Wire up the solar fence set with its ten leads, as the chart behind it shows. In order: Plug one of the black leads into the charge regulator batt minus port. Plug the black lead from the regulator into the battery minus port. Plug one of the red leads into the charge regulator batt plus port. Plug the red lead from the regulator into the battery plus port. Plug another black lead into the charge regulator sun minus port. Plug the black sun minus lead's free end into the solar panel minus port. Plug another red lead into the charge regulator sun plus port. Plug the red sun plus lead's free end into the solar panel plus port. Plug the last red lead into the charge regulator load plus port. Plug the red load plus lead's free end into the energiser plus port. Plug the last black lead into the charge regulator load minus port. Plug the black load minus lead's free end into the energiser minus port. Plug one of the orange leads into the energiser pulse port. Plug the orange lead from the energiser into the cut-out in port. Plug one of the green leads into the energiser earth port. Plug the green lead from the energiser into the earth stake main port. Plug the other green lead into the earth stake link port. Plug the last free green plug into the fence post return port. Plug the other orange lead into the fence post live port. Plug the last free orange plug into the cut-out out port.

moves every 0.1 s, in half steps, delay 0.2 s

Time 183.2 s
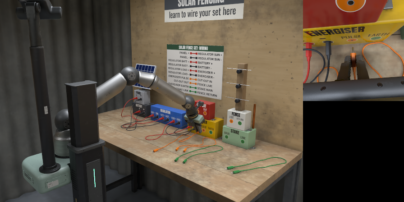C514 R570649649535587534569500428012e471557609

R516500515
R516502515
R521500521500500498500
R525500525
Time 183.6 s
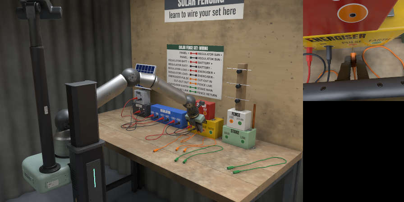C514 R572649651535587534569500428012e472559611

R519500519
hold
hold
R504498504
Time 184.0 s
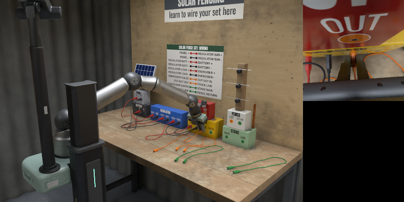C514 R576649654535588533569500428012e474565613

R498498500
R496498500
hold
hold
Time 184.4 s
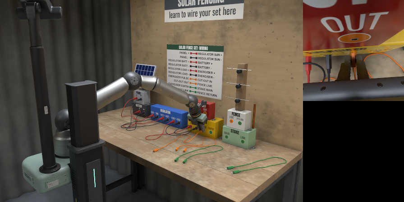C514 R576649654536587533569500428012e474564612

R498498500500500502513
R500498502
R500496500
R498494498
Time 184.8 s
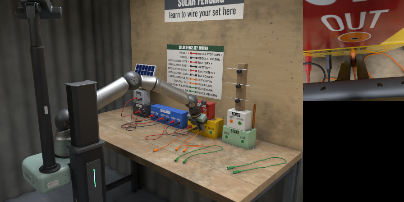C514 R576649654535587533569500427025e474564613

R494490494
R488486490
R475476477500508500500
R459468467500520500500
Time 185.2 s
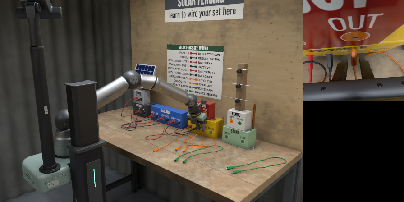C514 R575647653535587534569500428025e473562612

R443470456500544500500
R434480448500570500500
R426486446500586500500
R424492444500594500500
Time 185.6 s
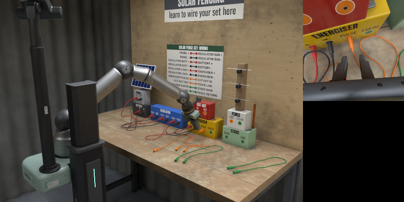C514 R565641645543587524549500413025e464549613

R426496446498596500500
R426496446498596500500e408548623
R424498448498596500500e420566612
R424500448498596500500e437576592
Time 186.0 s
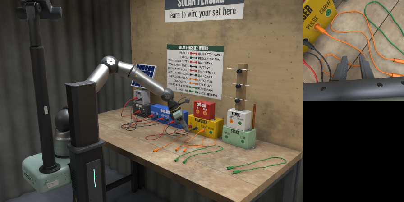C514 R548640633548587491481501402025e442545633

R424504448498596500500
R424506448498596500500
R422510447498596500500
R422512449498594502500
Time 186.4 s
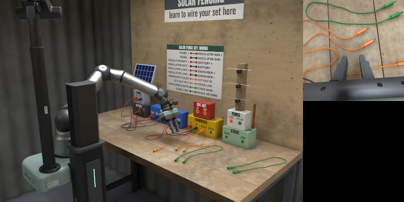C514 R531640621530587462421501439025e429559653

R422516449498594502500
R424518450498596502500
R433522456498594502500e542544499
R445526464498590502500
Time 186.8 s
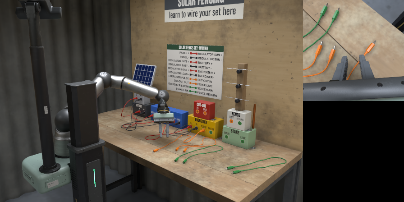C514 R514643609497587451400501507025e429570658

R465526479500570502500
R484520489500546502500
R494510498500522500500
R498504500500506500500
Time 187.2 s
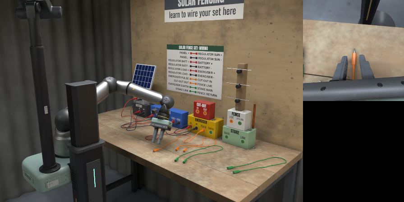C514 R504648603469587461421500562025e438577657

hold
hold
R502524498
R502546496
